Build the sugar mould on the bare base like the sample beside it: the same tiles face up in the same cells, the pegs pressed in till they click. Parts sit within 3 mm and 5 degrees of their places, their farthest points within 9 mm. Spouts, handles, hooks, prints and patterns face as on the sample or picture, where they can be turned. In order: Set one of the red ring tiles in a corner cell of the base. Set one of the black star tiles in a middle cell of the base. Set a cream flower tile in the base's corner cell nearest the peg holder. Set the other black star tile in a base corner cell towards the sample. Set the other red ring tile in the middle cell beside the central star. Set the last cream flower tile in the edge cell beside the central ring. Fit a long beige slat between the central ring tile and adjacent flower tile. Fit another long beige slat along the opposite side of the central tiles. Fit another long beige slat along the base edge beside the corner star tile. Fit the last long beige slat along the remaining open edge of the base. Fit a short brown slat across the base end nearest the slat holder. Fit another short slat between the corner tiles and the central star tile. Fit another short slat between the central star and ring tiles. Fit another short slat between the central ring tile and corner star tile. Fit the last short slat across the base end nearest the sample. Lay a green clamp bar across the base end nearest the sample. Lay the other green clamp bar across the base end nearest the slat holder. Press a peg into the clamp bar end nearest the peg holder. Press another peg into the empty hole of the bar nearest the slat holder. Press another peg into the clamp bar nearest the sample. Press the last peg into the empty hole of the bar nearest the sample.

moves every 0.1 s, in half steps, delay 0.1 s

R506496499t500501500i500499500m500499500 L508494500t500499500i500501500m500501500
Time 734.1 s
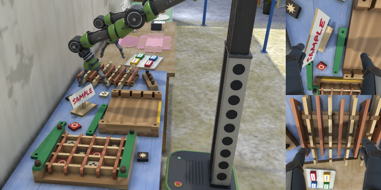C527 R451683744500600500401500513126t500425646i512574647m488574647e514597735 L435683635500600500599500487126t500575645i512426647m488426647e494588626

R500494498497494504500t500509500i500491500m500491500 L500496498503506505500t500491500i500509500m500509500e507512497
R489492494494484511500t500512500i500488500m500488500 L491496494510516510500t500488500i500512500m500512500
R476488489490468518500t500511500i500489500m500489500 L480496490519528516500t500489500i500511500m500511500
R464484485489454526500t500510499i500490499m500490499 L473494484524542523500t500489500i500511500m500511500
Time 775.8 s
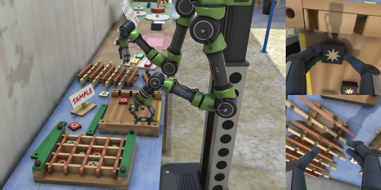C527 R470682726500600500543500410061t500460646i512538647m488538647e544679694 L502714596503600500400503509043t500529644i512469646m488469646e598675568

L500502498t500492499i500508499m500508499
Lt500501500i500499500m500499500
Lt500502500i500498500m500498500
L502500500t500503500i500497500m500497500
Lt500503500i500496500m500496500
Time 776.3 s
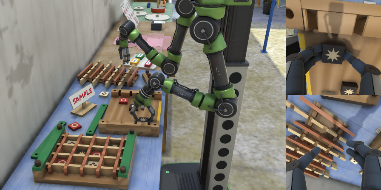C527 R470682726500600500543500410061t500460646i512538647m488538647e544679694 L502714596503600500400503509048t500532645i512467647m488467647e599675568

L502500500t500507500i500495500m500495500
hold
Lt500504501
L502490500
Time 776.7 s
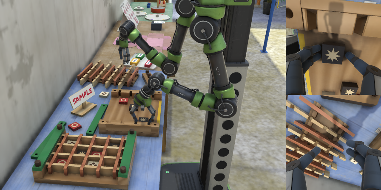C527 R470682726500600500543500410061t500460646i512538647m488538647e544679694 L502715596503600500400503509058t500538645i512463647m488463647e598675568

L502472500
L500446500
L496420499500498500500
L470410496500492500500
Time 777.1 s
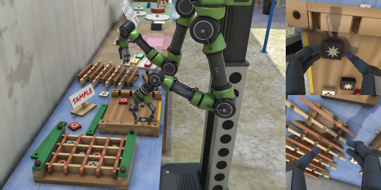C527 R470682726500600500543500410061t500460646i512538647m488538647e544679694 L502709596503600500400503509060t500539646i512462647m488462647e597675569

L426424493500478500500
L382448491500466500500
R500500500 L355470492500458502500
L347482490500456502500
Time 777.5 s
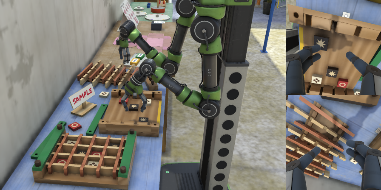C527 R470682726500600500543500410061t500460646i512538647m488538647e544679694 L488697595503600501400503495060t500539646i512462647m488462647e581680575

L347488490500454502500
L347488488500454502500
L347488488497456504500
L347488488497456504500
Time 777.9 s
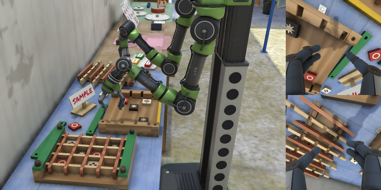C527 R470682727500600500543500410061t500460646i512538647m488538647e544679693 L460695594503600501405503468060t500539646i512462647m488462647e553680582

L345490490497456504500
L345492490499456504500
L347496490499456504500
L365512490499460504500
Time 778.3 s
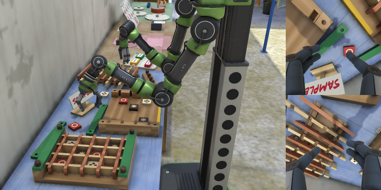C527 R470682727500600500543500410061t500460646i512538647m488538647e544679693 L432693592502600501418502443060t500539646i512462647m488462647e527672586

L400540492497470504500
L438570494498482502500
L474588499500492502500
L494590499
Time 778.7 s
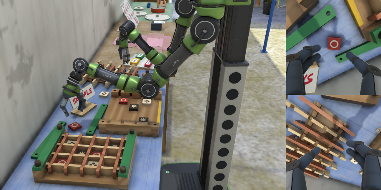C527 R470682727500600500543500410061t500460646i512538647m488538647e544679693 L414701591501600500429501430060t500539646i512462647m488462647e511661589

L502580500
L502558498
L502532498
hold
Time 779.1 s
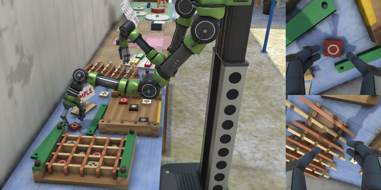C527 R470682727500600500543500410061t500460646i512538647m488538647e544679693 L414714591501600500429500430060t500539646i512462647m488462647e511662588

hold
hold
hold
L504510501
L502520500500498502500
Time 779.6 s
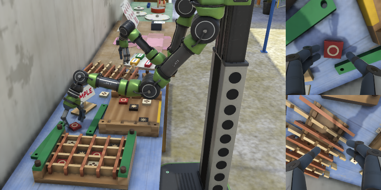C527 R470682727500600500543500410061t500460646i512538647m488538647e544679693 L414715591500600500429500430060t500539646i512462647m488462647e512662588

L502528500
L502526498
L502518498500500500500
hold
